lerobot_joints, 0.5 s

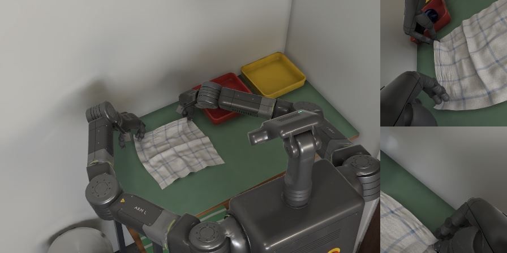R joints 74 11 -71 63 38 -66 47, 668 -31 24, 2 0 -100, 99 10 2, 0, tips 15 41 125, 26 48 125, 8 49 126, -10 43 56, -22 42 51. L joints 82 31 -75 54 103 -67 -58, 635 194 46, 4 7 -100, -29 95 5, 48, tips 15 -14 125, 23 -75 125, 6 -79 125, -10 -40 66, -21 -39 60. Torso joints 241. Base. Camera -581 574 1588, 58 -29 -76, -45 -89 -1
{"right_j1.pos": 74.5, "right_j2.pos": 11.4, "right_j3.pos": -71.0, "right_j4.pos": 63.2, "right_j5.pos": 38.3, "right_j6.pos": -65.5, "right_j7.pos": 47.1, "right_grip.pos": 0, "right_thumb_x.pos": 15.0, "right_thumb_y.pos": 41.0, "right_thumb_z.pos": 124.9, "right_index_x.pos": 25.7, "right_index_y.pos": 48.1, "right_index_z.pos": 125.0, "right_middle_x.pos": 7.5, "right_middle_y.pos": 48.6, "right_middle_z.pos": 126.0, "right_ring_x.pos": -10.1, "right_ring_y.pos": 42.8, "right_ring_z.pos": 55.6, "right_little_x.pos": -21.9, "right_little_y.pos": 41.7, "right_little_z.pos": 51.0, "left_j1.pos": 81.9, "left_j2.pos": 31.2, "left_j3.pos": -75.5, "left_j4.pos": 54.1, "left_j5.pos": 102.7, "left_j6.pos": -66.8, "left_j7.pos": -58.2, "left_grip.pos": 50, "left_thumb_x.pos": 15.1, "left_thumb_y.pos": -13.9, "left_thumb_z.pos": 124.6, "left_index_x.pos": 22.9, "left_index_y.pos": -75.3, "left_index_z.pos": 125.5, "left_middle_x.pos": 6.3, "left_middle_y.pos": -79.4, "left_middle_z.pos": 125.4, "left_ring_x.pos": -9.9, "left_ring_y.pos": -40.0, "left_ring_z.pos": 66.0, "left_little_x.pos": -21.0, "left_little_y.pos": -38.9, "left_little_z.pos": 59.5, "t1.pos": 241.1, "forward.pos": 0.0, "left.pos": 0.0, "turn_left.pos": 0.0}

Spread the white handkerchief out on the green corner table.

{"right_j1.pos": 74.5, "right_j2.pos": 11.4, "right_j3.pos": -71.0, "right_j4.pos": 63.2, "right_j5.pos": 38.4, "right_j6.pos": -65.5, "right_j7.pos": 47.1, "right_grip.pos": 0, "right_thumb_x.pos": 17.7, "right_thumb_y.pos": 66.3, "right_thumb_z.pos": 113.8, "right_index_x.pos": 20.2, "right_index_y.pos": 36.6, "right_index_z.pos": 120.1, "right_middle_x.pos": 5.1, "right_middle_y.pos": 36.3, "right_middle_z.pos": 118.6, "right_ring_x.pos": -10.3, "right_ring_y.pos": 43.1, "right_ring_z.pos": 55.2, "right_little_x.pos": -21.5, "right_little_y.pos": 41.7, "right_little_z.pos": 51.0, "left_j1.pos": 83.7, "left_j2.pos": 32.8, "left_j3.pos": -75.9, "left_j4.pos": 57.0, "left_j5.pos": 103.1, "left_j6.pos": -68.0, "left_j7.pos": -55.9, "left_grip.pos": 52, "left_thumb_x.pos": 15.2, "left_thumb_y.pos": -14.0, "left_thumb_z.pos": 124.6, "left_index_x.pos": 23.9, "left_index_y.pos": -79.3, "left_index_z.pos": 125.5, "left_middle_x.pos": 6.3, "left_middle_y.pos": -79.4, "left_middle_z.pos": 125.3, "left_ring_x.pos": -10.0, "left_ring_y.pos": -40.0, "left_ring_z.pos": 65.9, "left_little_x.pos": -20.8, "left_little_y.pos": -38.8, "left_little_z.pos": 59.6, "t1.pos": 240.8, "forward.pos": -0.1, "left.pos": 0.2, "turn_left.pos": 0.0}
